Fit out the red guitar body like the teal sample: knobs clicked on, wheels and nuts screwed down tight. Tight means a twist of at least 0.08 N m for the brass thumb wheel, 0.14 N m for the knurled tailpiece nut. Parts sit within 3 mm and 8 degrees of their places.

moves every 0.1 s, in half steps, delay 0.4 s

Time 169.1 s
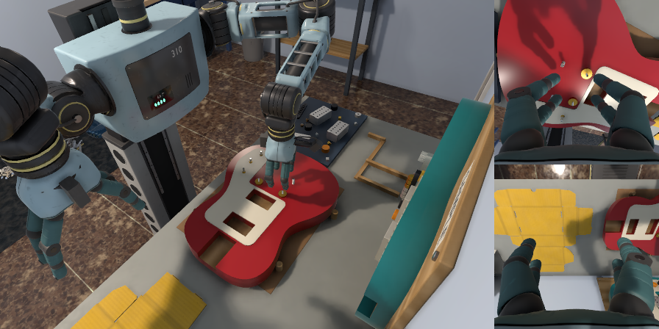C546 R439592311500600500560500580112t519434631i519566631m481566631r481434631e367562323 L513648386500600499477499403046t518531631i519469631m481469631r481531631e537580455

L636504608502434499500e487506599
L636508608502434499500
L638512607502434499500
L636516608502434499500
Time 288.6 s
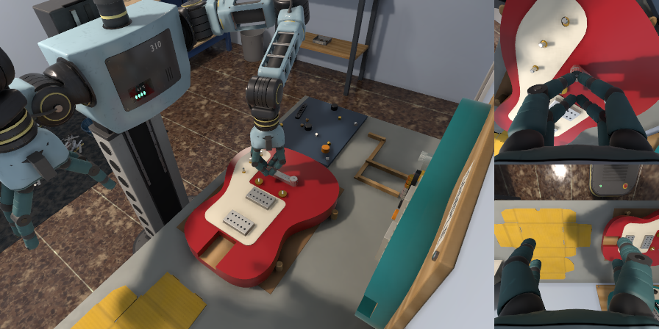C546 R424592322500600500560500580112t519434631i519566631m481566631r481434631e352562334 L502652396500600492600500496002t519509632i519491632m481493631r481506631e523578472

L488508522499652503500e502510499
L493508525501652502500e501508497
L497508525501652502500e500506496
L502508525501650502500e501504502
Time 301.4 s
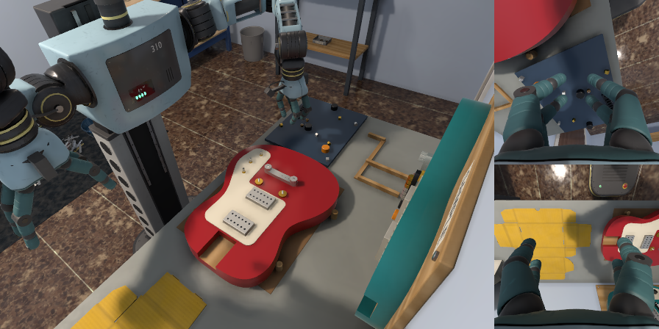C546 R424592322500600500560500580112t519434631i519566631m481566631r481434631e352562334 L526648452503600500441501581029t518523631i519478631m481478631r481522631e510585526

L523550581500462500500
L513540547502478499500
L506524524
hold
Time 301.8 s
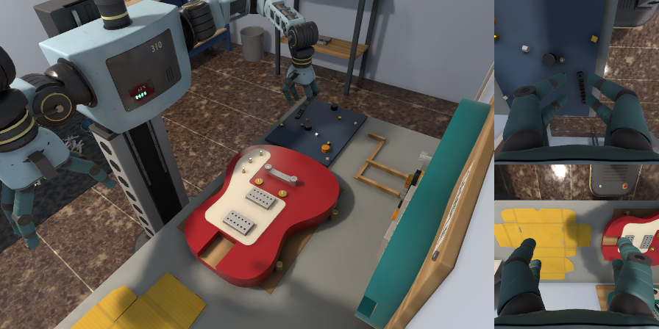C546 R424592322500600500560500580112t519434631i519566631m481566631r481434631e352562334 L533654475500600499415500553029t518523631i519478631m481478631r481522631e494590541

hold
hold
hold
hold
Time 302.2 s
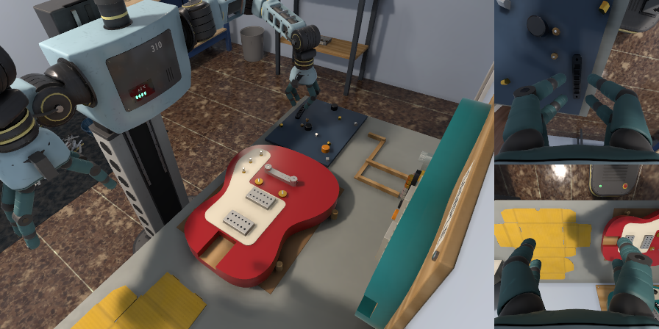C546 R424592322500600500560500580112t519434631i519566631m481566631r481434631e353562334 L535659481500600500410500545029t518523631i519478631m481478631r481522631e491591543

hold
hold
L497500499
hold
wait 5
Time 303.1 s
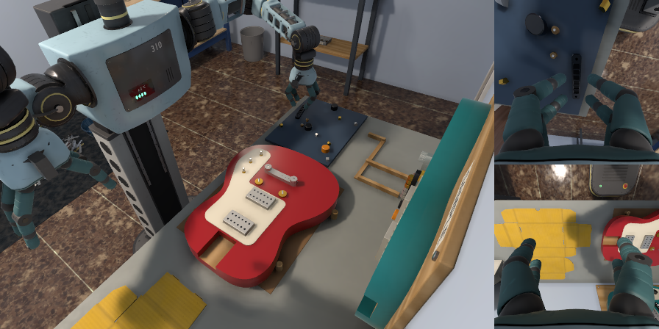C546 R424592322500600500560500580112t519434631i519566631m481566631r481434631e352562334 L535660481500600500410500544029t518523631i519478631m481478631r481522631e491591543

L497510499
L499522498498500501500
L499532498
L499532498
L498524501
hold
L498504501
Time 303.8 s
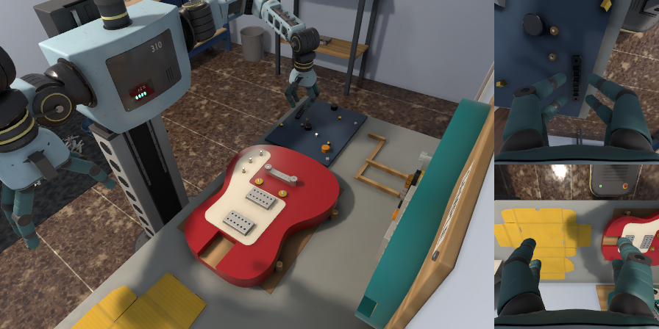C546 R424592322500600500560500580112t519434631i519566631m481566631r481434631e352562334 L535662481500600500410500544029t518523631i519478631m481478631r481522631e492591542

hold
hold
Lt500496500i500504500m500504500r500496500
hold
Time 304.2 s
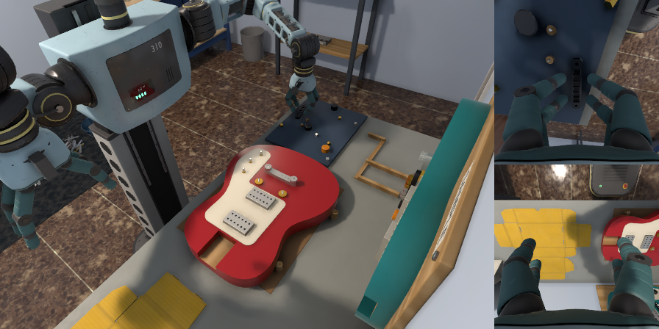C546 R424592322500600500560500580112t519434631i519566631m481566631r481434631e352562334 L535666481500600500410500544029t518523631i519478631m481478631r481522631e493591542

Lt500496500i500505500m500504500r500496500
Lt500496500i500504500m500504500r500496500
Lt500496500i500504500m500504500r500496500
Lt500496500i500504500m500504500r500496500
Lt500496500i500504500m500504500r500496500
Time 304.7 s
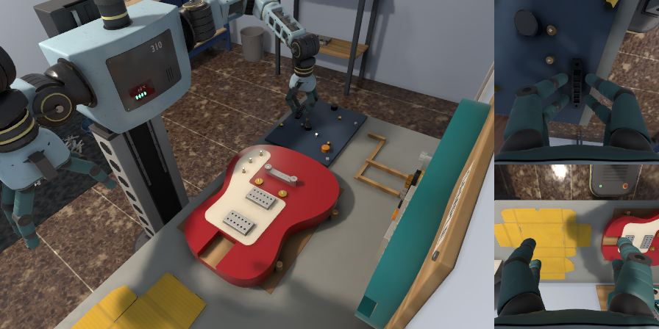C546 R424592322500600500560500580112t519434631i519566631m481566631r481434631e352562334 L535666480500600499410500544022t518519631i519481631m481481631r481519631e493591542

Lt500496500i500504500m500504500r500496500
Lt500496500i500504500m500504500r500496500
Lt500496500i500504500m500504500r500496500
Lt500496500i500504500m500504500r500496500
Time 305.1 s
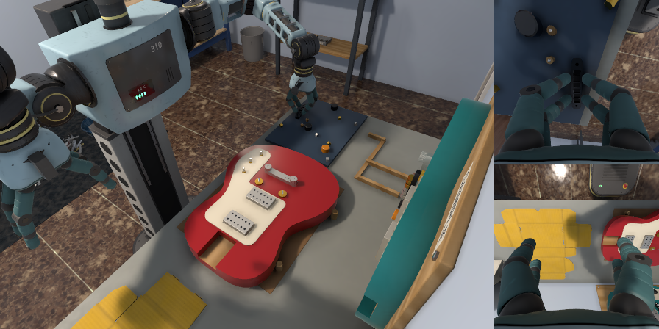C546 R424592322500600500560500580112t519434631i519566631m481566631r481434631e352562334 L535665480500600499410500544012t518514631i519486631m481486631r481514631e493591542

Lt500495500i500505500m500504500r500495500
Lt500495500i500505500m500504500r500495500
Li500499500m500504500r500495500
Lt500498499i500503499m500503499r500498499
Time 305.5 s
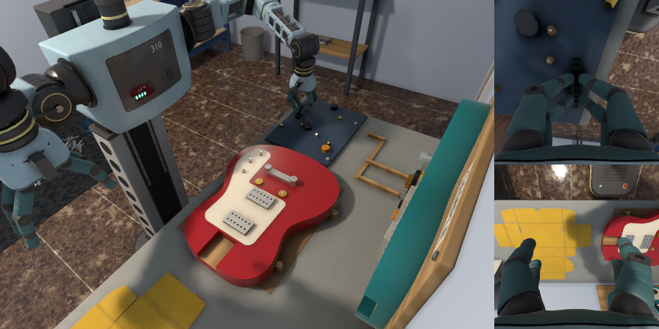C546 R424592322500600500560500580112t519434631i519566631m481566631r481434631e352562334 L535665480500600499410500544004t518510631i519489631m481489631r481511631e493591542

Lt500494497i500510496m500509496r500492496
Lt500491494i500516492m500515492r500486492
Lt500489495i500517492m500516492r500485492
L498498501
L498488501i500516492
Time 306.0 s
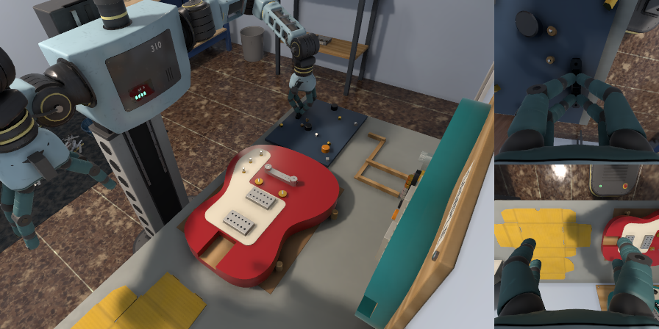C546 R424592322500600500560500580112t519434631i519566631m481566631r481434631e353562334 L535665480500600499410500544000t518507631i519492631m481492631r481507631e493591542

L497470497
L495450489500496500500e494506502
L485436465500484500500
L473432425500468500500
L460438387500452500500
L450448358500440500500
